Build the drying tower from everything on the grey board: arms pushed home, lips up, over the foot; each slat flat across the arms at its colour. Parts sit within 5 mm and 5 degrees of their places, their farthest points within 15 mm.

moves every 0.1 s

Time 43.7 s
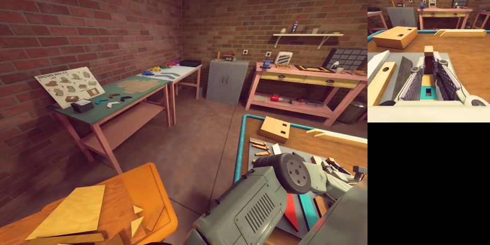C535 R676625340541528587590500457016e567575298 E471536

R499519499498501501500
R499520499497501502500
R500520500
R500514500497500502500e501501498
hold
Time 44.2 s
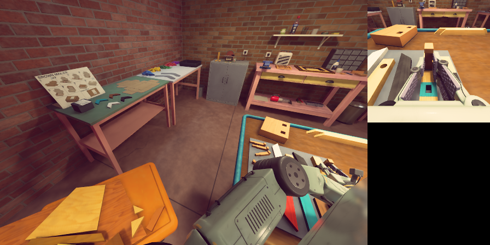C535 R676628341542527587590500457016e568576298 E471536

hold
R500508500499500501500
R500502500500500500510
R500501500500500500509
hold
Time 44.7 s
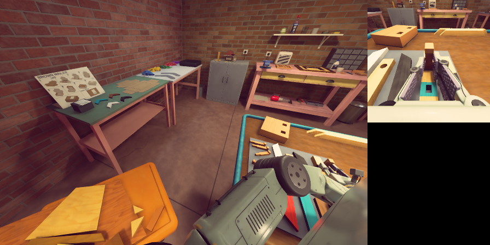C536 R675628340542526587590499457021e568576298 E471536

hold
hold
hold
R496496490496498500500
R493491480491496498500
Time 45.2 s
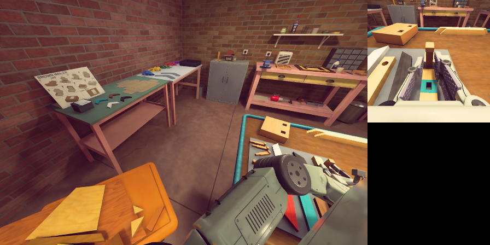C536 R674627337540530587591497459025e567575298 E471536

R494491480487495496500
R496496484484493496500
R499500487483492496500
R499501489484492495500e501498498
R497501490484493495500e497496502
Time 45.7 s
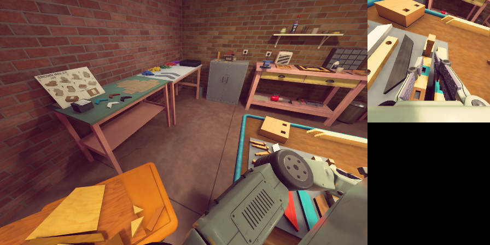C535 R673626330533549580594481473025e567572298 E471536

R494500492484492494500e494497506
R487500496484491494500e492497511
R481500499484491494500
R473499501485490494500
R466499503486489494500
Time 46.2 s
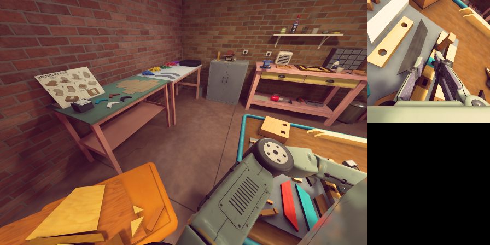C536 R662625327527569567593463500025e560570306 E471536

R458498506487488494500
R452497509487487494500e461492531
R449496512488487494500e457492530
R446496513490488495500e453495529
R445497513491488495500e451497526
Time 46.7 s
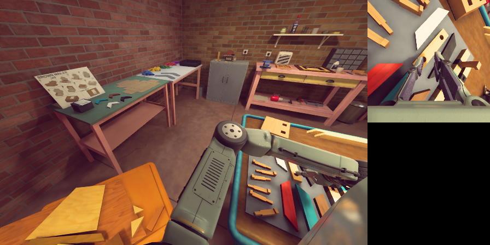C536 R638623332523579557586456526025e538566323 E471536

R446497513490487495500e452499522
R447497512489486496500e451502519
R451497510488486496500e454504515
R457498508488486495500e459505511
R463499506488486496500e464506508
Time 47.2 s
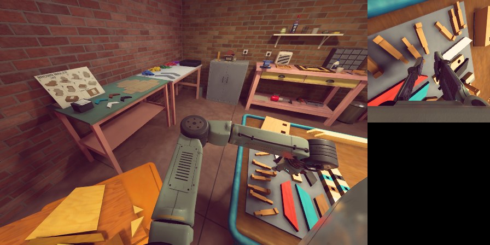C536 R609621337519588544569456558025e512567332 E471536

R468499503487486496500
R473499501487486496500
R479500499487487496500
R483501498487487496500
R488501496487487497500
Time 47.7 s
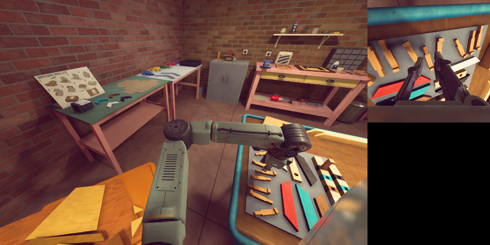C536 R598621337518595527550467580025e498573334 E471536

R491501495486487496500
R494502494486488496500e490511501
R494502494486488496500e489511499
R494504493486488496500e489513500
R494508494486488496500
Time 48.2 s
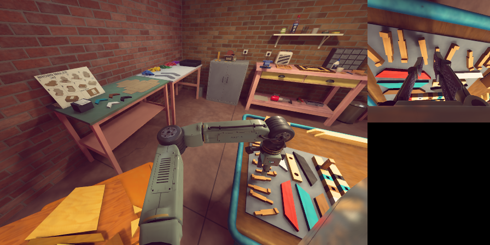C536 R593622333522597504525490596025e492580334 E471536

R495511496489490496500
R496516495492492497500
R498511497495495499500
hold
hold
